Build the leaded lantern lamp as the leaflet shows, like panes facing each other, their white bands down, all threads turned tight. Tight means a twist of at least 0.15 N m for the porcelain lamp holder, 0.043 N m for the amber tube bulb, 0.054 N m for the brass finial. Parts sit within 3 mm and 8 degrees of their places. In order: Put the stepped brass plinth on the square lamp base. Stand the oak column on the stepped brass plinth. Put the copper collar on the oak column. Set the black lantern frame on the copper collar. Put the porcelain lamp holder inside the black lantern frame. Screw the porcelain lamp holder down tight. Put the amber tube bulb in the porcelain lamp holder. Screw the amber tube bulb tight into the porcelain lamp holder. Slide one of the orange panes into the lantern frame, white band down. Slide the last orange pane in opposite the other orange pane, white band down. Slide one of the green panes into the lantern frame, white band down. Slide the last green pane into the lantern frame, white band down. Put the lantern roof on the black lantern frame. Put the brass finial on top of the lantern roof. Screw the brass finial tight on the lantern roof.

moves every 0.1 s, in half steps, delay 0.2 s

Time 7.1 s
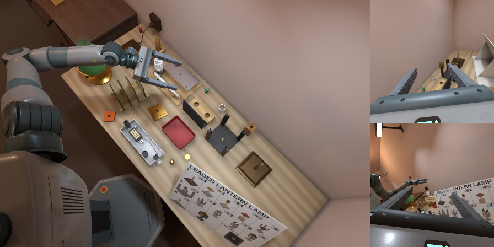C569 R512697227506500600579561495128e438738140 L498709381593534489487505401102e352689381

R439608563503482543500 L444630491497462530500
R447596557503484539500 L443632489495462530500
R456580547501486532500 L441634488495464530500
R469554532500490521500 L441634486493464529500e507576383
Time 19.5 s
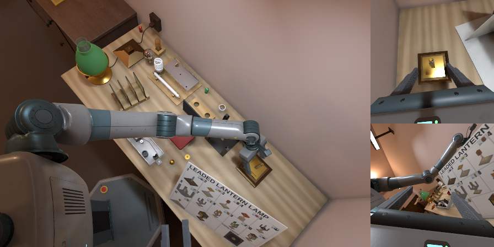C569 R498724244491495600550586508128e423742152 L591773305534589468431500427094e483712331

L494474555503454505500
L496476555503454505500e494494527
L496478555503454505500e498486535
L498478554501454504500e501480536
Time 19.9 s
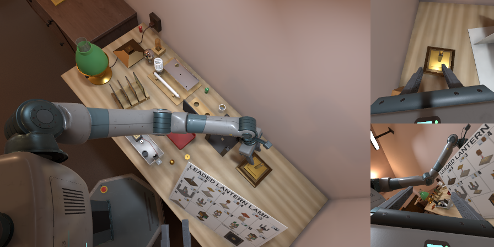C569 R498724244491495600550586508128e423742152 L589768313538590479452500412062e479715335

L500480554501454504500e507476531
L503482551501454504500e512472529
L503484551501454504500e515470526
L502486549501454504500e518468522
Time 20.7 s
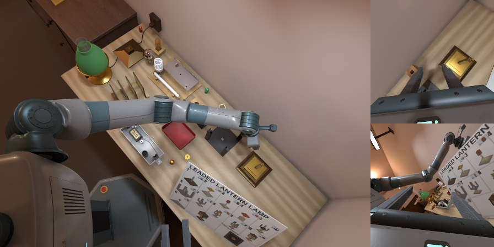C569 R498724244491495600550586508128e423741152 L590762331538592502504500400062e480707345

L497494545499454504500e522466511
L493496544499454504500e522466511
L493496544499454504500e522464509
L491498543498454506500e524464505
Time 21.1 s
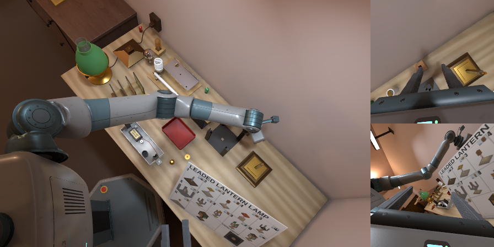C569 R498724244491495600550586508128e423742152 L590761339533594511532500405062e484702348

L492496539496456505500e524464503
L492496533497462503500e523470501
L492496527499470502500e518474501
L493498517499482502500
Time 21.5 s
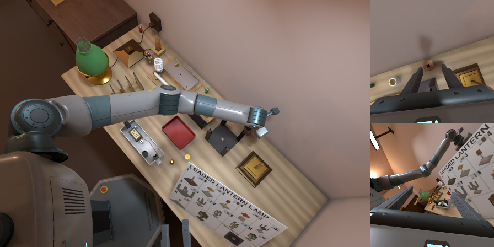C569 R498724244491495600550586508128e423742152 L589761346527595518556500417062e487696350

hold
hold
hold
hold
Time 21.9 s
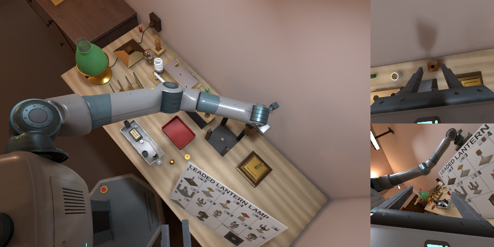C569 R498724244491495600550586508128e423742152 L588761350523595520566500425062e489693351

L501518503
L505540504
L506562506500498500500
L509570505
L506566506
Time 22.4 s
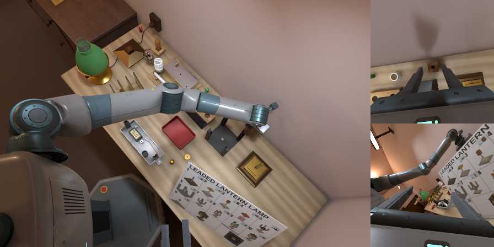C569 R498724244491495600550586508128e423742152 L588764350523595520567500425062e489693349

L505558506
L503544505
L501532503
L499518502
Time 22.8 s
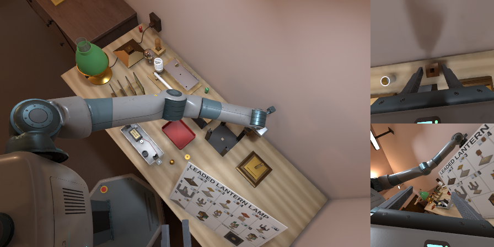C569 R498724244491495600550586508128e423742152 L590776351522595520567500426062e491695343

hold
hold
L496498499500498500460
L496498499500498500460
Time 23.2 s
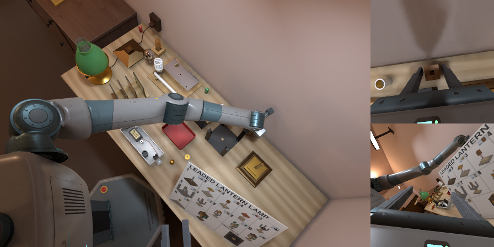C569 R498724244491495600550586508128e423742152 L591780352523595521567500426062e493695340

L498498499500500500460
L498496499500500500490
L498496499500500500490
L498496499501500498490
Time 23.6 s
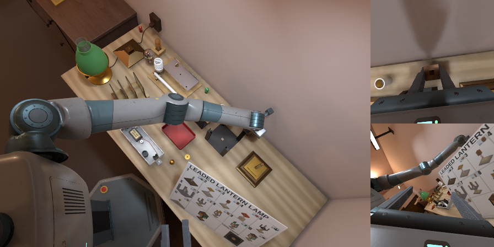C569 R498724244491495600550586508128e423742152 L591780352522595521568500426040e493695340

hold
hold
L496498499500500500500
hold
hold
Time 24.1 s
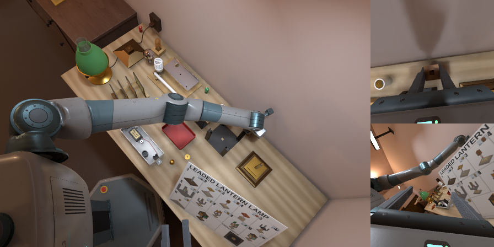C569 R498724244491495600550586508128e423742152 L591780352523595521568500426040e492695341

hold
hold
L498472499
L498442499
L497406501
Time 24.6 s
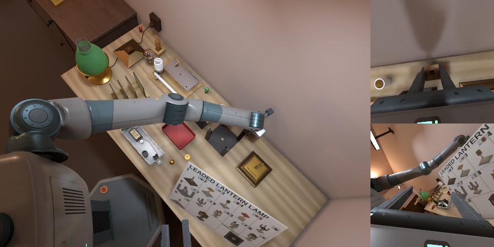C569 R498724244491495600550586508128e423742152 L591780352523595521568500426040e493695340

L496384501
L497370495
L498370485
L498388458
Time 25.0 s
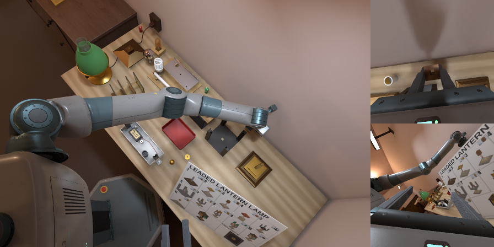C569 R498724244491495600550586508128e423742152 L591768352523595521568500426040e491693347

L502410427
L502434400
L503452382
L504466371
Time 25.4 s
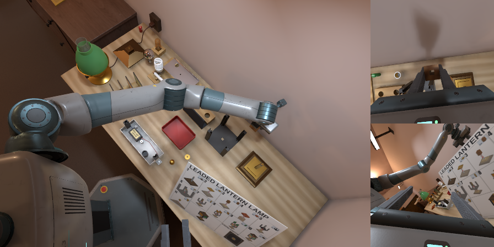C569 R498724244491495600550586508128e423742152 L591749346523595521568500426040e492687351

L505478368e538486432
L506490366e539482428
L507498370
L507504389
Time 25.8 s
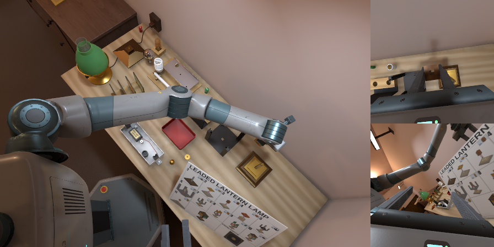C569 R498724244491495600550586508128e423742152 L592742325523595521568500426040e497686342

L503506415
L501502448
L499500477
hold
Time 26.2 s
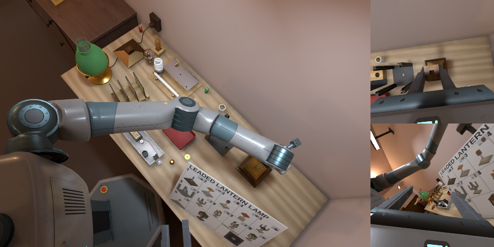C569 R498724243491495600550586508128e423742152 L593743305522595521568501426040e502684330

hold
hold
hold
L497506501
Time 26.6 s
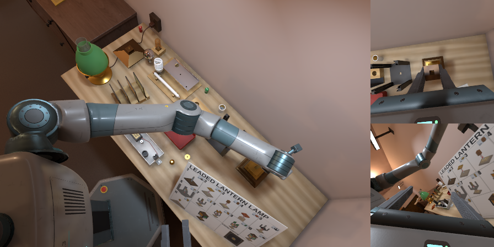C569 R498724244491495600550586508128e423742152 L594743302523595521568500426040e503684328

L497514501
L497522501
L497524501
L497526501
L496530501
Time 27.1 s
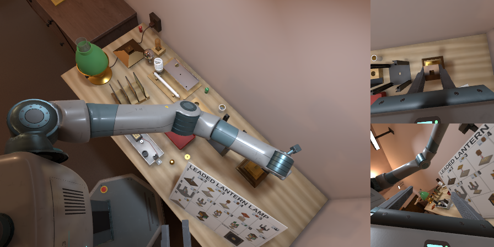C569 R498724243491495600550586508128e423742152 L594746302523595521568500426040e503685327

L496538501
L497550501
L498566499
L498576499
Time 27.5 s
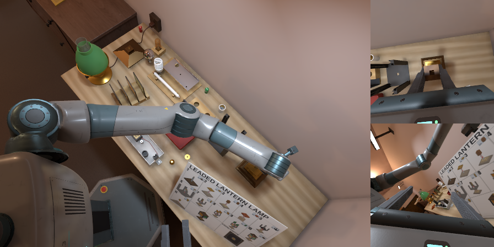C569 R498724243491495600550586508128e423742151 L594751302523595521568500426040e502687326

L496576501500502500500e498512479
L496566501e502506480
L496550501
L496534501
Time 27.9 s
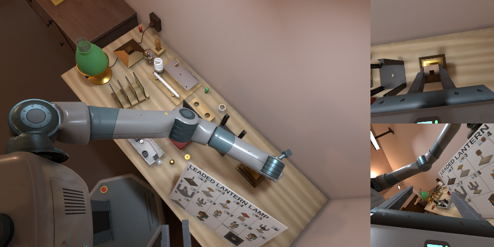C569 R498724243491495600550586508128e423742152 L594763302523595521568501426040e501690323

L496518501
hold
hold
hold
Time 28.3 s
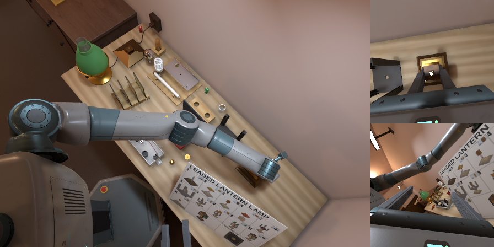C569 R498724243491495600550586508128e423741152 L594771302523595521567500426040e501691321

L498500499500500500514
hold
hold
hold
L497496501
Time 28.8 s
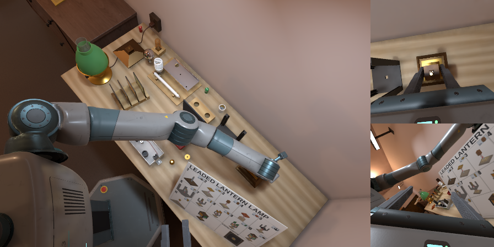C569 R498724244491495600550586508128e423741152 L594771302523595521567500426054e501691320

hold
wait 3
L491470495
L482444490
L476418484
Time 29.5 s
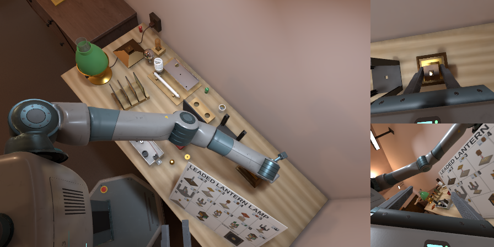C569 R498724243491495600550586508128e423741152 L594771302523595521567500426054e501691320

L465412485500502500500
L441420486501506498500
L416436495503512497522
L391454514506516495500
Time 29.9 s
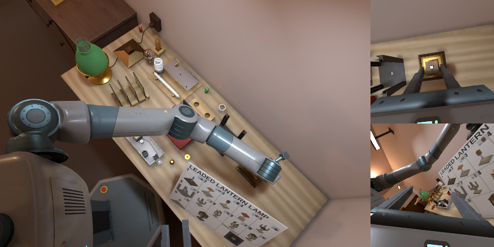C569 R498724243491495600550586508128e423741152 L591760300523595521567500426054e500690327

L376464535506520494500
L372476555506520494500
L374486570504520493500
L379494580504520495500
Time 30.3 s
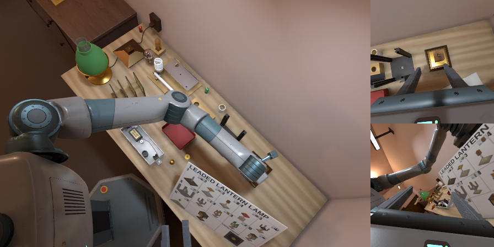C569 R498724243491495599550586509128e423741152 L575751301528593521560500420076e493693343

L384498585504520495500
L385504588506520495500
L385508588506518494500
L384510585504518493500
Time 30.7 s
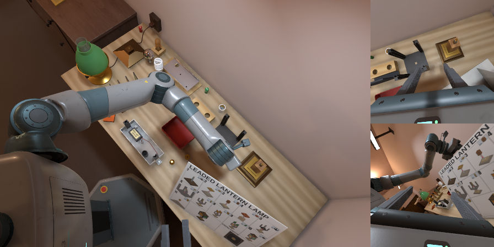C569 R498724244491495600550586508128e423741152 L555749313535591520550499414076e477695365

L383512579504520493500
L381516574504520493500
L380518570504520493500
L377520565503520490500
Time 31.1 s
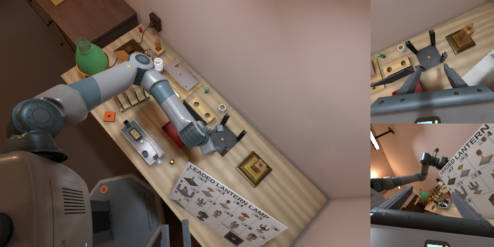C569 R498724244491495600550586508128e423741152 L536750328542589518540500409076e456694383

L377520560503520490500
L373522557503522490500
L378520550502522492500
L406516534502516494500e382460530
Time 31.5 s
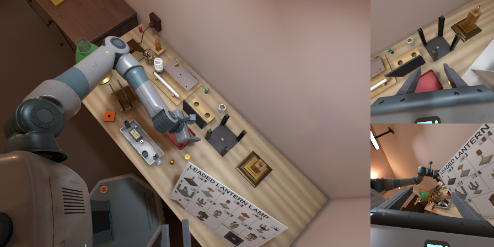C569 R498724244491496600550586508128e423741152 L516754340548586515529500404076e432688396

L440508519499510496500e404498506
L465504510501506498500e418530489
L474504509501504498500e424538483
L476502509501504498500e427538478
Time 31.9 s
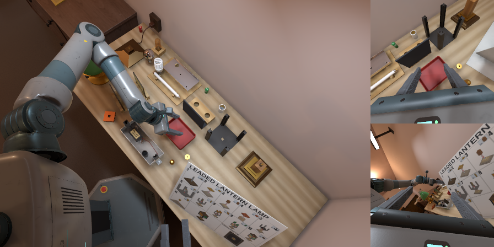C569 R497724244491496600551586508128e424741152 L499757346553584510519500402076e410681403

L474502511e429534478
L474502509501504498500e434530477
L474502509503504497500e438524479
L476502509e441520480
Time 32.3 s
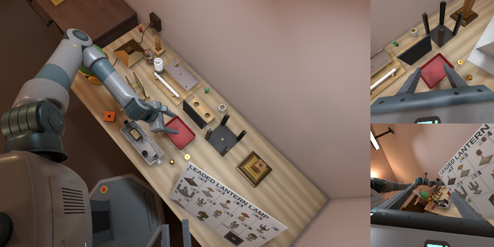C569 R498724244491496600550586508128e424742152 L495758348554584509517499401076e398687400

L476502509501502496500e445514481
L472502508501504498500e445510483
L461502511501506496500e427506478
L450504514501508496500e413500471
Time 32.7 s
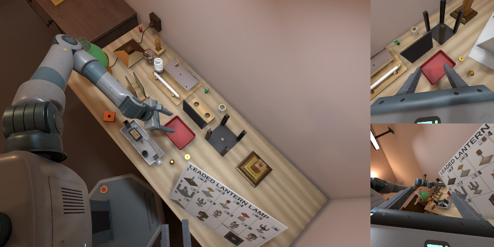C569 R498724244491496600550586508128e424741152 L491759350556583508515500401076e387690396

L440504517501508496500e403490470
L438504518501508496500e402480472
L431502519502510494500e400468471
L425502519502510494500e394462465
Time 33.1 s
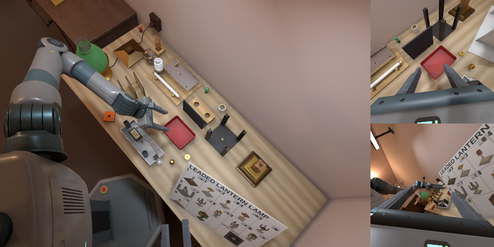C569 R498724244491496600551586508128e424742152 L483759352557582506510499401076e374690392

L417500516502510494500e389454459
L407496515502510494500e379452444
L393492513502512494500e369444428
L386488509502510494500e362450405
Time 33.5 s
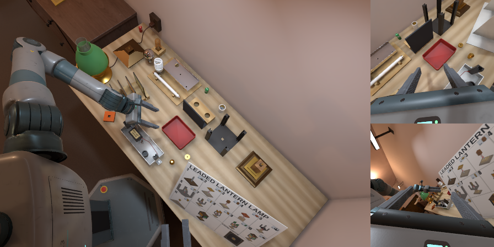C569 R498724244491496600550586508128e424742152 L472760356560580502504499400076e356683387

L393488507501508496500e359486367
L405488502501506496500e368526330
L415488499e386550308
L406494498501504496500e405552293
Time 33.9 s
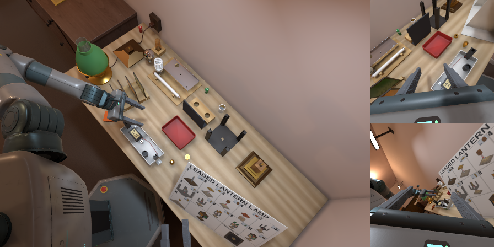C569 R497724244491496600551586508128e424741152 L454759358562578498498499400076e334675373

L396502499501504498500e424548284
L386516504501504498500e446538295
L381532512501504498500e466528324
L382552524e485528359
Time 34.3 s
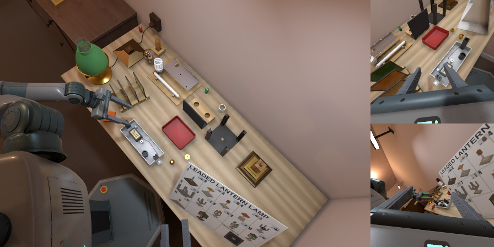C569 R497724244491496600551586508128e424742152 L438758358563577497496500400076e316683339

L386566538e506544387
L400568545e521558410
L421560540502502501500e529560434
L445546529e528548458
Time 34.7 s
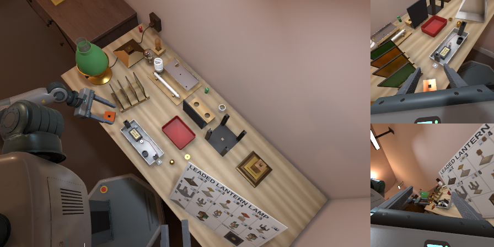C569 R497724244491495600551586508128e424742152 L418765362564577496494500400076e312689313

L470526516e517530480
hold
L497502501500500500500
hold
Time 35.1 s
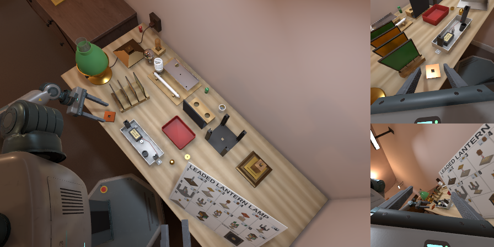C569 R497724244491496600551586508128e424742152 L406774367564576496494500400076e317697304

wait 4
L502500501
L504502499
hold
hold
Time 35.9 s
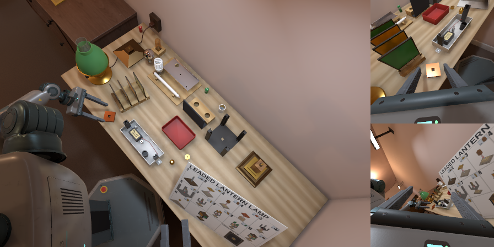C569 R497724244491496600551586508128e424742152 L406774368564576496494500400076e317698304

hold
L506518500e518526491
L513536498e534548483
L518546497e538552485
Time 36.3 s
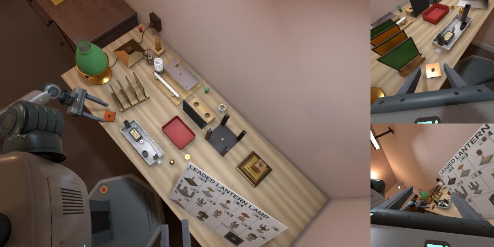C569 R497724244491496600551586508128e424742152 L407774368564576496494500400076e317698304

L518544497e531542493
L513536498499502502500e521528500
L511530499
hold
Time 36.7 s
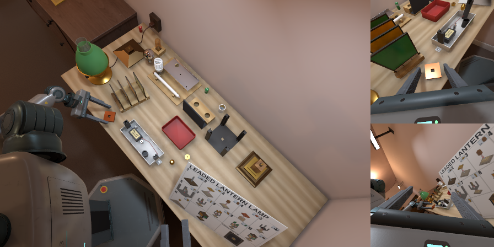C569 R497724244491496600551586508128e424742152 L409781367565576496493500400076e322705302

hold
L500502500
L500500500500500500460
L500500500500500500460
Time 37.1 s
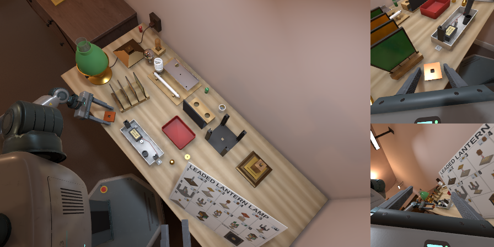C569 R497724244491496600551586508128e424742152 L410785367564577495493500400076e324708302

L500498500500500500460
L500498500500500500490
L500498500500500500490
L500498500500500500490
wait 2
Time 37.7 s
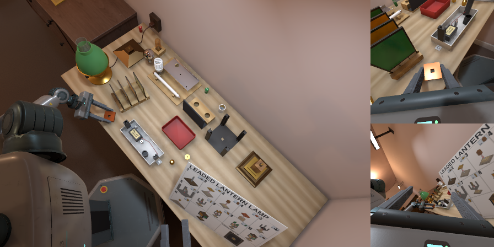C569 R497724244491496600551586508128e424742152 L410785367564577495493500400053e324708302

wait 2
L501472498
L501440498e492490485
L500402500e503502470
L503378499e500500473
L508370496e482476497
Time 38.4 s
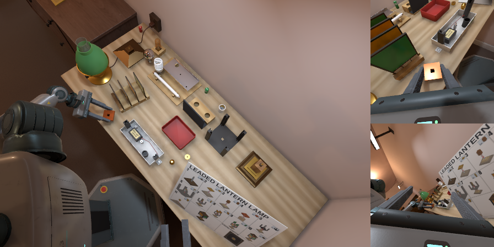C569 R497724244491496600551586508128e424742152 L410779367564577495493500400053e323707302

L519378491500504500500e471462520
L547406483501510498500e481476540
L580436472501516498500
L608464462501518498500
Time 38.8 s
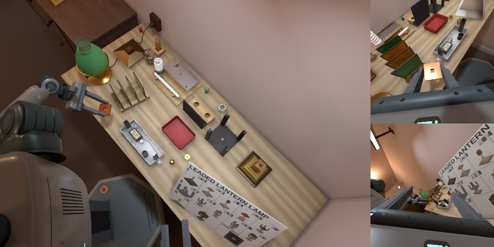C569 R497724244491495600551586508128e424742152 L412758367563577495492500400053e321704300

L626478457500520500500
L633488455498520499500
L635492456498520499500
L636496454501518498500e587572579
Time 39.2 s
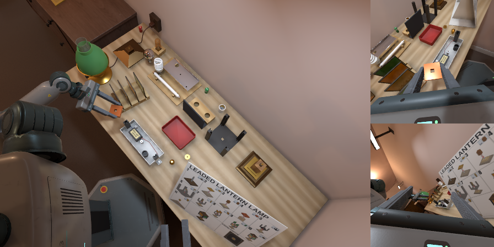C569 R497724244491496600551586508128e424742152 L430752360563577488481500402053e324707310

L636496454501518498500e598574574
L636496452501516498500
L634494451500516500500
L634494451500516500500
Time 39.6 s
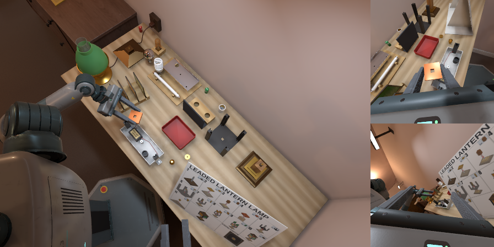C569 R497724244491496600551586508128e424742152 L453752353561577481471500404053e337719324

L632494451500516500500
L631494448500516500500e641552552
L632492446500516500500e646548541
L632490446501516498500e649542531
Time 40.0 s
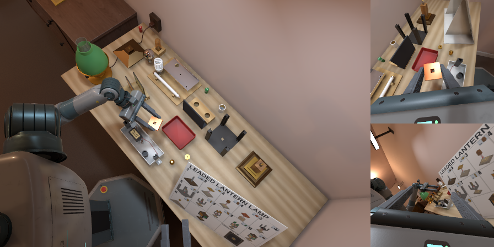C569 R498724244491496600551586508128e424742152 L476752345559577476462500407053e358730336

L632490446501516498500e649534525
L630490446501516498500e649526519
L630488446500516500500e650518511
L630488446500516500500e647512506
